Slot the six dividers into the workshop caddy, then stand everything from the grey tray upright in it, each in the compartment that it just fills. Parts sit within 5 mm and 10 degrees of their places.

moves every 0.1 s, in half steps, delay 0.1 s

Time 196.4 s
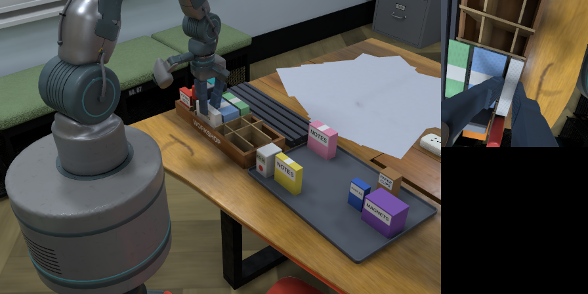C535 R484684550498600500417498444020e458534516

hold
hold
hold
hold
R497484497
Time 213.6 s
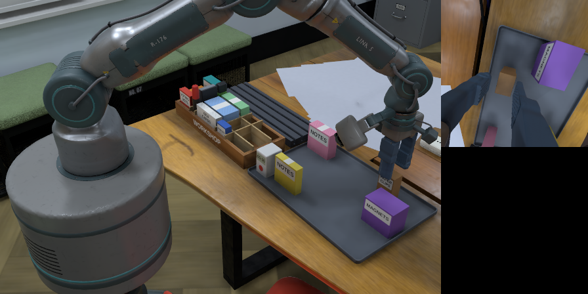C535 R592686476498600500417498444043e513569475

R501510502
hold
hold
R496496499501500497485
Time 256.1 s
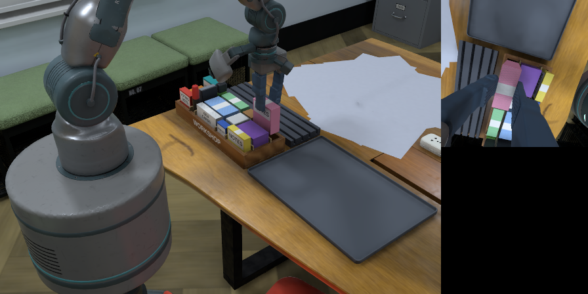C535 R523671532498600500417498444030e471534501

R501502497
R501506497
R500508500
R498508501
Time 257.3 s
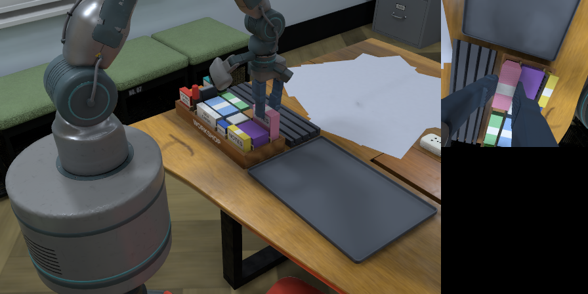C535 R523677532498600500417498444030e474536503

R499508498
R497506499
R497506499
R498508501
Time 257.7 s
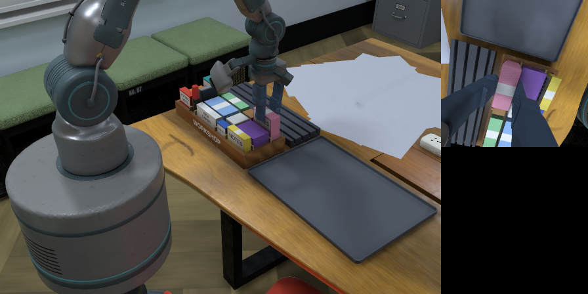C535 R523679532498600500417499444030e476537504

R498508501
R498508501
R497506499
R497506499
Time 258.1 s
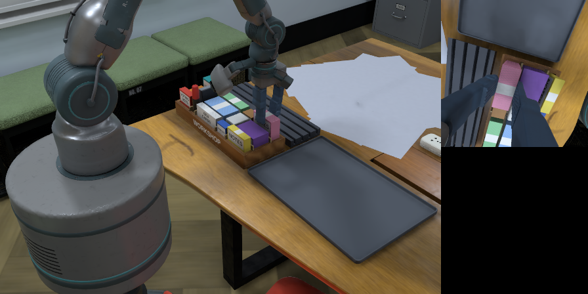C535 R523681532498600500417498444030e477538504

R497506499
R498508501
R498508501
R497504499
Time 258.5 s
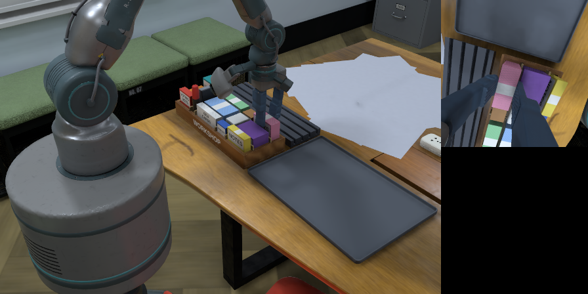C535 R523683532498600500417498444030e478540505

R497500499
hold
hold
R498496501500500500510
R497498499500500500506
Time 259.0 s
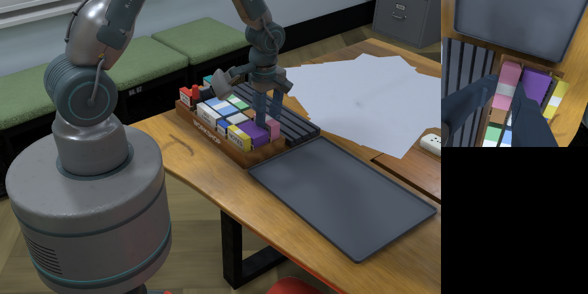C535 R523684532498600500417498444030e479540505

hold
hold
R498496501
hold
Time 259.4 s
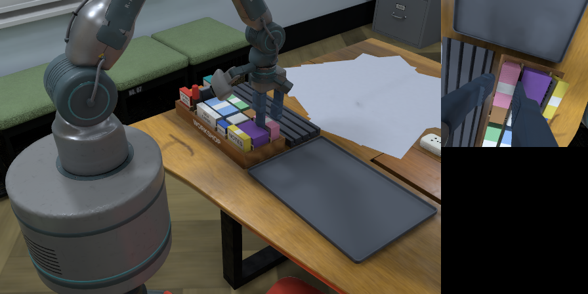C535 R523684532498600500417498444036e479540505

hold
hold
R496486499
R495474498
R495456498
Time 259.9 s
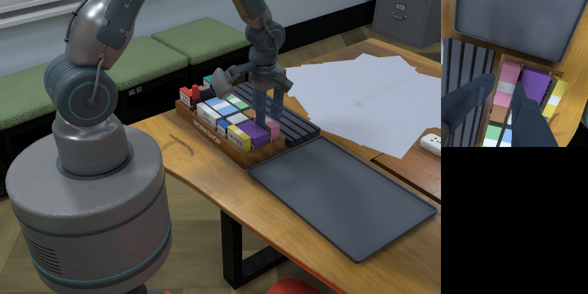C535 R523682532498600500417498444036e478539505

R497440499
R497418499
R496404499
R492396496
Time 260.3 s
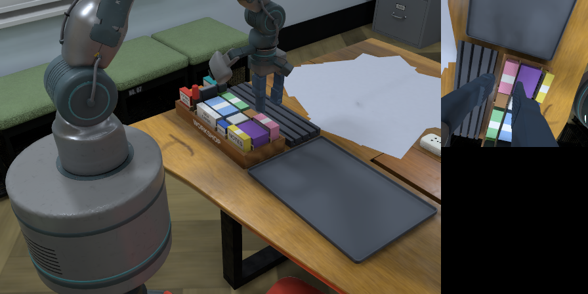C535 R523667532498600500417499444036e468532499

R487398494
R479416488500500500500
R471438483
R460466476
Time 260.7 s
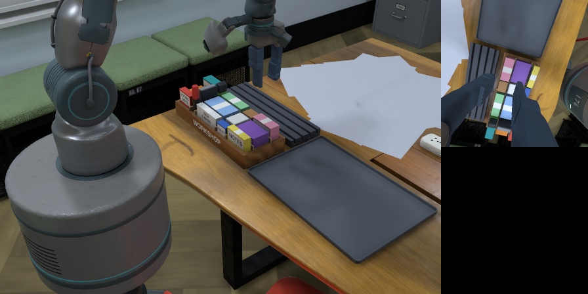C535 R519650530499600500417499444036e456525492

R452486472500500500540
R455496473499500498540
R465498478499500498540
R479498488500500500540
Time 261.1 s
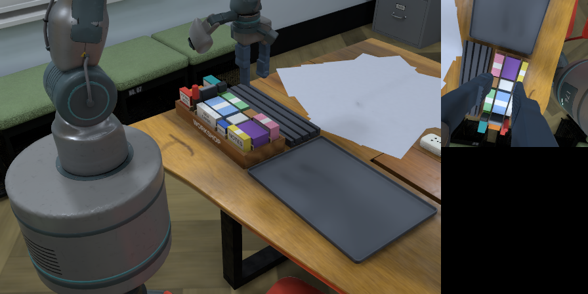C535 R512648525500600500417500444048e450523488

R492500496501500502530
hold
hold
hold
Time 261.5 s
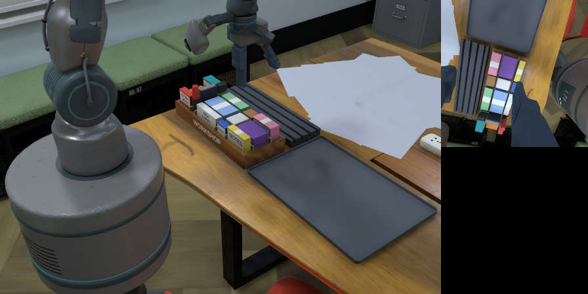C535 R511648525499600500417499444090e448522487

hold
hold
hold
hold
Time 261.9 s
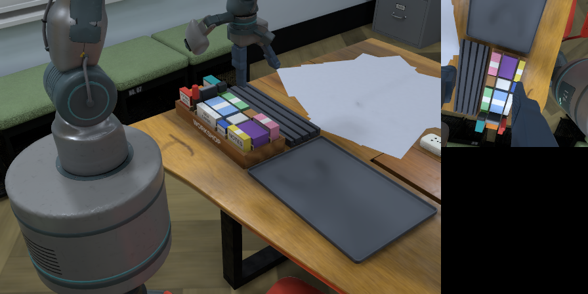C535 R510648524499600500417499444090e448522487

hold
hold
hold
hold
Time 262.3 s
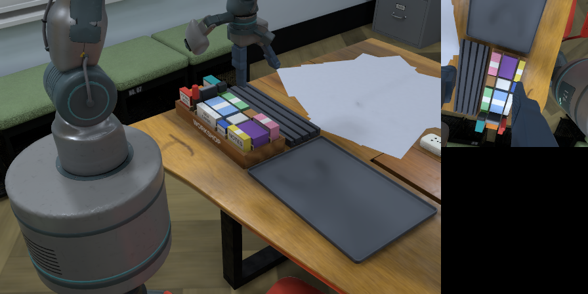C535 R510648524499600500417499444090e448522487

done
